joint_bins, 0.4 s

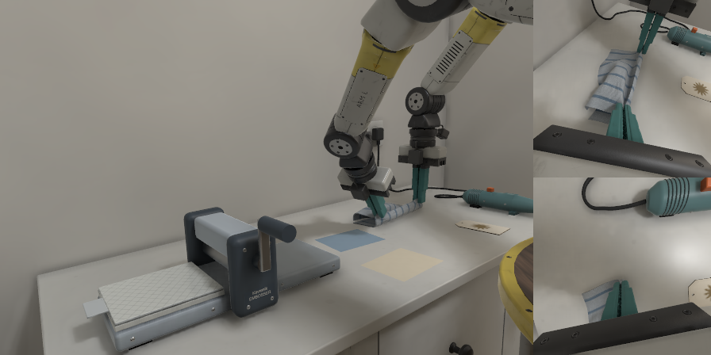R joints 92 35 29 102 -29 39 -100, 260 -661 34, 3 -2 -100, -79 61 -4, 2. L joints -45 66 14 75 34 34 81, 380 -510 39, -30 -58 -76, -86 51 -5, 3. Camera 465 378 285, 20 -96 -17, -98 -20 -5

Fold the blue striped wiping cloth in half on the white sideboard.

127 131 125 130 125 128 129 0 129 131 128 130 128 130 128 6
